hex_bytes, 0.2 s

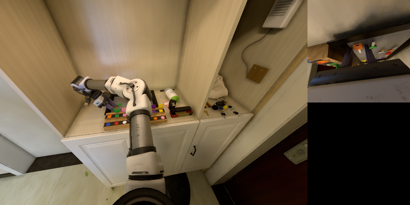R -253 433 504, 58 81 10, -16 0 99, 34. Base. Head -12 38. Camera 457, 0 61 79, 100 0 0

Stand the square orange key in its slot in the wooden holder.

8007FF8007EE7FE7E9FFF800800800800800
